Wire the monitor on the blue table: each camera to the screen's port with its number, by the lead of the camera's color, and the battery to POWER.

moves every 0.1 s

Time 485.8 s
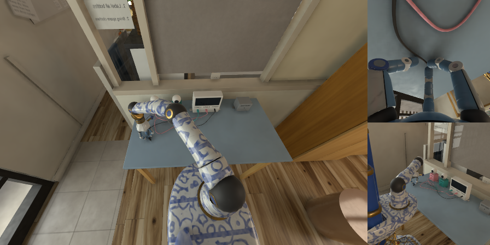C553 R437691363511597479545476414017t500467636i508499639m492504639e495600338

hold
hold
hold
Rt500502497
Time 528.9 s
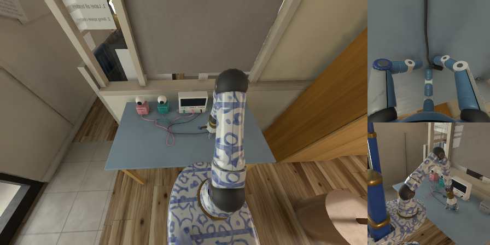C553 R554692376511596527538471588027t500478633i518511646m482510646e538557329

hold
Ri492495501m508496501
hold
Ri492495500m508495500
Ri490493498m510494498
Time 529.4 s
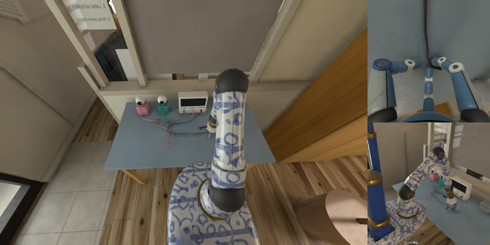C553 R554692376511596527538471588018t500478633i512508648m488507647e538557329

Ri490492497m505497499
Ri490491496m504498499
Ri490491494m504499498
Ri490491493
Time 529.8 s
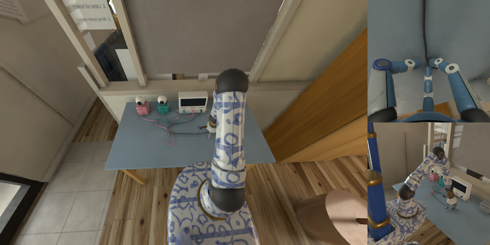C553 R554691376511596527538471588012t500478633i508504648m490504647e538556329

Ri493494494m506501497
Ri496497496m508502496
Ri498501497m509504496
Ri499503497m510505496
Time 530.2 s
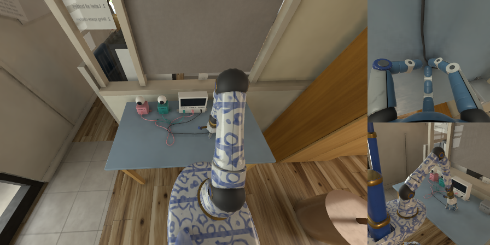C553 R554692376511596527538471588011t500478633i508503646m491504646e538557329

Ri498505498m510505497
Ri496504498m508504498
Ri493502499m505501500
Ri489498499m502496501
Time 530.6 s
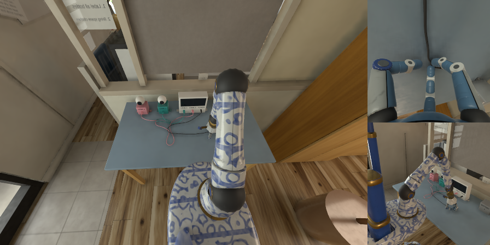C553 R554692376511596527538471588016t500478633i512509647m494509646e538557329

Rt500487503i488491486m506491486
R500500500
R500500500
hold
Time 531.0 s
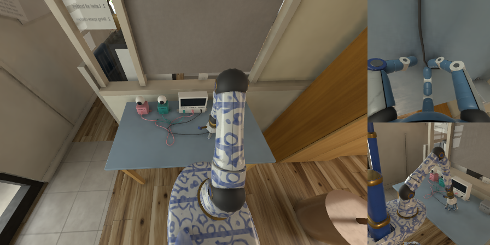C553 R554692376511596527538471588018t500466636i509501639m492501638e538557329

R500500500t500499500
Rt500500502i490499494
Rt500499504i487497491m512497492
Rt500504501i484496489m515495490
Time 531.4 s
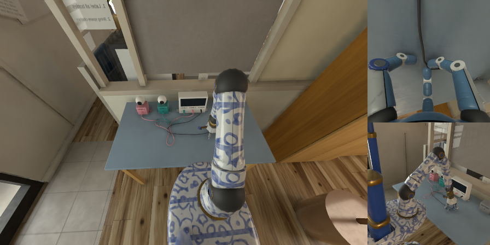C553 R554692376511596527538471588019t500465637i509501638m491501637e538557329

Rt500506499i482494487m517494488
R500499501m517495488
R500496500t500504498
R500492500
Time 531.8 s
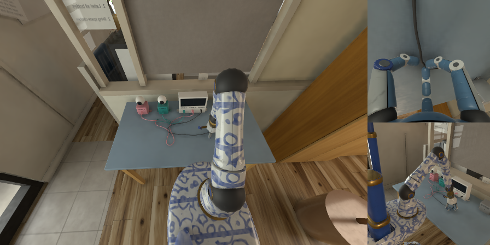C553 R554691376511596527538471588015t500471636i508497636m491498636e538556329

R500490500
R500488500
R500487500
R501487501
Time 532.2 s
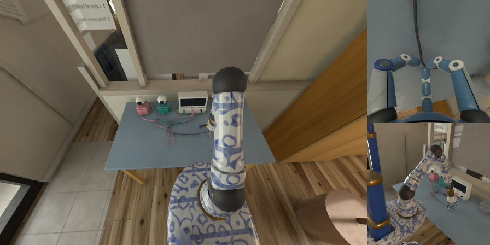C553 R554686376511596527538471588014t500472636i508497636m491497636e535553326

R500489500
R500493500
R500496500
hold
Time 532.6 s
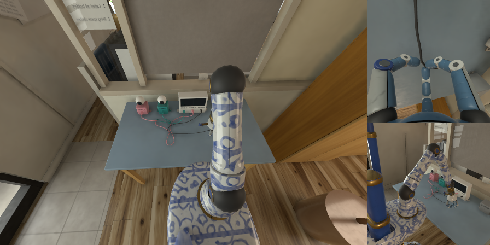C553 R554683376511596527538471588014t500472636i508497636m491497636e532551324

hold
hold
hold
R501496501
R505493503
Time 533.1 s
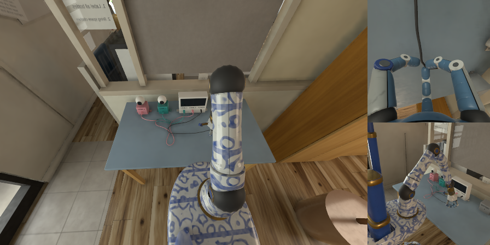C553 R554682376511596527538471588014t500472636i508497636m491497636e532551323

R518490510500498500500
R532490519501495500500
R543492525502492501500
R547495528503488501500
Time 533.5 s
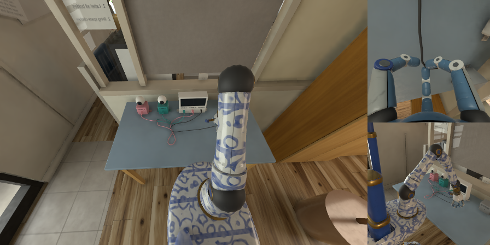C553 R567678384509595529532470590014t500472636i508497636m491497636e541552324

R549496529504485500500
R551495530506483499500
R551495530506483499500
R551496530506483500500e546521500
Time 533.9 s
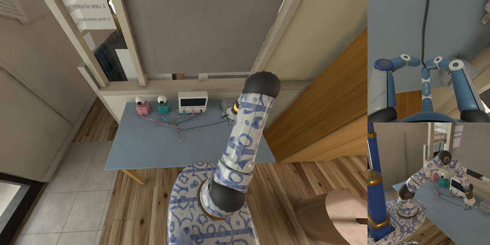C553 R588676397502593536510464593014t500472636i508497636m491497636e561558326

R549496531506485500500
R545497531506487499500
R534499530505490499500
R520501528504494499500
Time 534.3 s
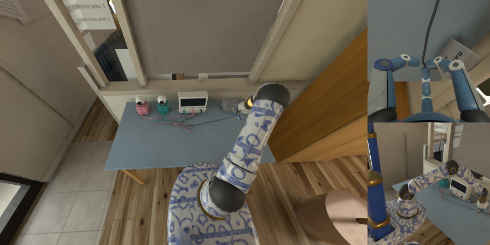C553 R606675410495591541492458591014t500472636i508497636m491497636e575570328

R508502520
R502501510
R500500504
hold
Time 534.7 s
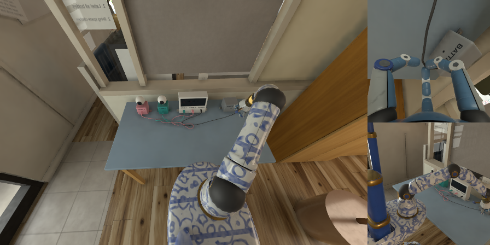C553 R609676415495590543490457590014t500472636i508497636m491497636e577574330

hold
hold
hold
hold
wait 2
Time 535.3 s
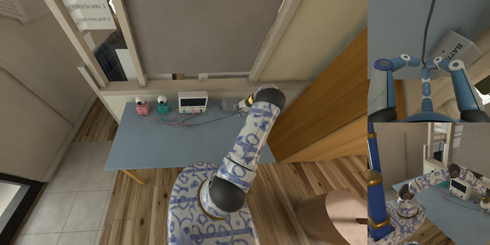C553 R609676416495590543490456589014t500472636i508497636m491497636e577574330

hold
hold
Ri484498489
hold
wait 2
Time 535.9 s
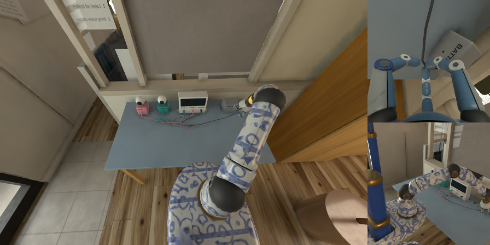C553 R609676416495590543490456589014t500472636i508497636m492497636e577574330

hold
hold
hold
hold
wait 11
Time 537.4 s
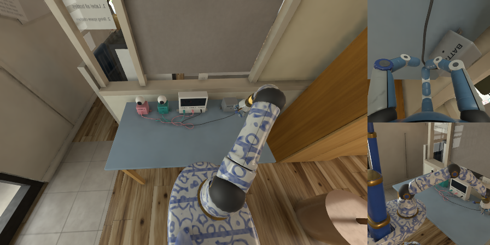C553 R609676416495590543490456589014t500472636i508496636m492497636e577574330

hold
hold
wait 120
R495505500502501500500
R490511499503503500500
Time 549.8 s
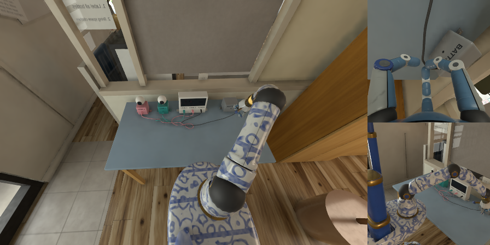C553 R608676416495590544490455589014t500472636i508496636m492497636e577574330

R485517498505506501500
R482520499507507501500
R486515502505504500500
R492508505502501500500
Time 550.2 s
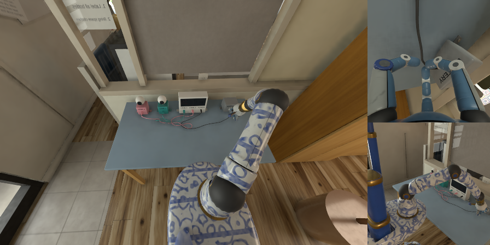C553 R602684416499586551497449586014t500472636i508496636m492497636e579574329

R497504506
R499501505
R500499503
R500499503
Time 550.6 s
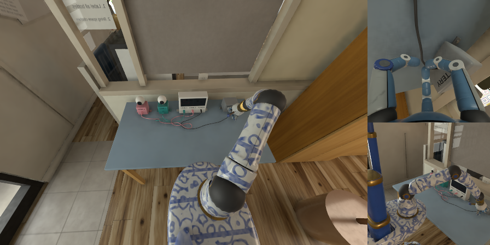C553 R601685418498586552497448586014t500472636i508496636m492497636e578576330

hold
hold
hold
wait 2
R500500501500501500500
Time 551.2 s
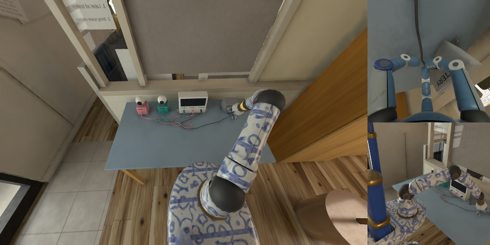C553 R601685418498586552498448586014t500472636i508496635m492496636e578576331

R499500503501501500500
R499500504
R500500505
R499500507
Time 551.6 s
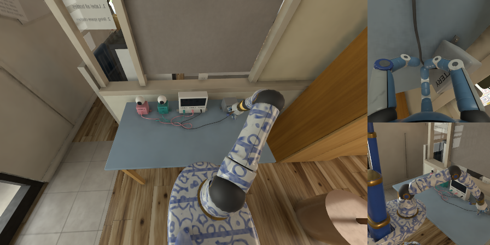C553 R601685420499585552498448585016t500472636i508493634m492494635e578577331

R499500508t500499500i484501491
R500500508t500496501i488504494m513503494
R500500509
R499500509m513505495
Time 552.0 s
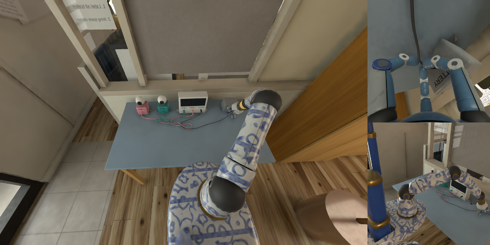C553 R601685422499585552498448585020t500469636i508491633m492492633e577578333

hold
hold
Ri487506496
hold
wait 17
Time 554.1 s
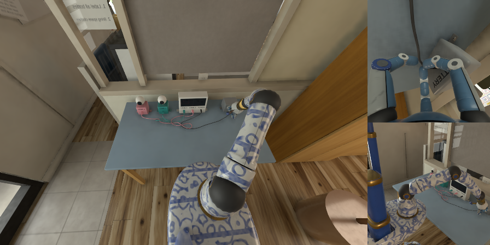C553 R601685422499585552498448585020t500468637i508491633m492492633e577578333

R500500500t500500499i489505496m511504495
R500500497t500495504i498510503m502509503
R500500497t500485508i520521511m480520511
R500499498t500479509i535528513m463528512
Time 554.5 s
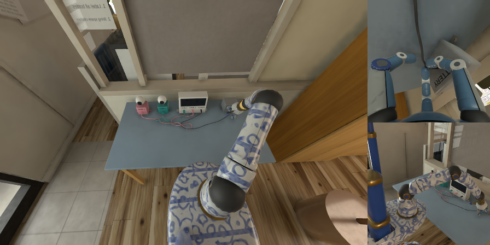C553 R600684421499585552498448585031t500460642i514502639m485503640e577577332

R500498499t500481506i541530511m459530510
R501497497500501500500i530522504m472521503
R501494496i514511500m488511500
R500492497i508509499
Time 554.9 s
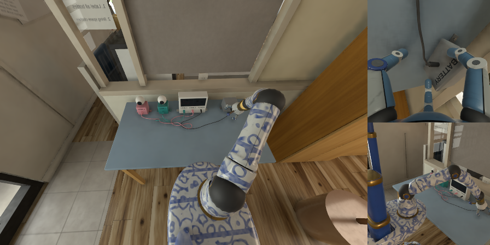C553 R601683419499585552499448585093t500445647i547523647m452527647e578576331

R500485493i505508499m498503500
R501476487i504508499m499501500
R501468477499500500500i501504500
R502464469497499500500i499499500m501500500
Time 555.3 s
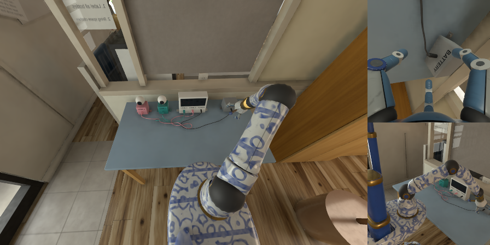C553 R601672412500585552499448585098t500444646i551531646m451528647e577566325

R503463463494499500500i498497500
R503465460492499500500
R502466460492499500500
R502467462492498501500
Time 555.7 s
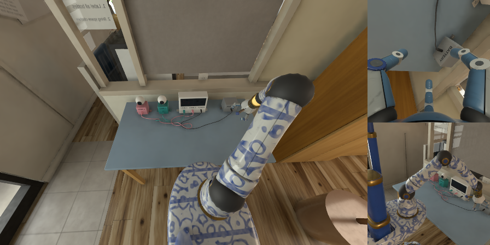C553 R602657394499590544497456590096t500444646i549528646m452529647e570551314

R502472467494499501500
R502479474496499500500e486484485
R501487484
R500494493
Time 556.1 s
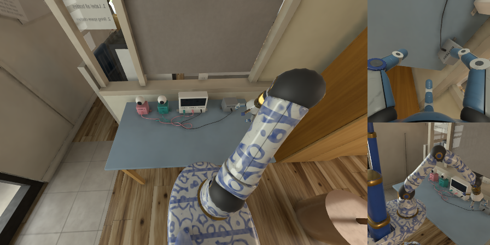C553 R603649385499592540496460592096t500444646i549528646m452529647e565544307

R501498497
hold
hold
hold
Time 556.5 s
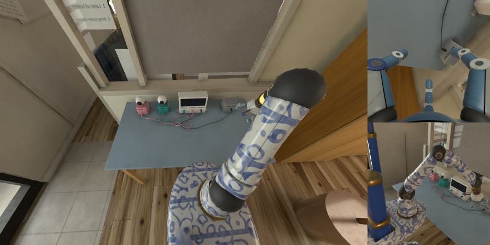C553 R603648384499592539496461592096t500444646i549528646m452529647e565544306

hold
hold
hold
hold
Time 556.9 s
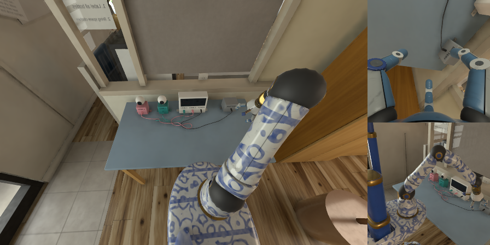C553 R603648384499592539496461592096t500444646i549528646m452529647e565544307

hold
hold
hold
hold
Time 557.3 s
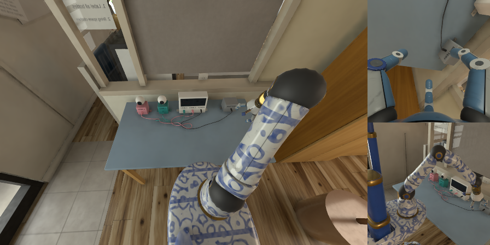C553 R603648384499592539496461592096t500444646i549528646m452529647e565544307

done
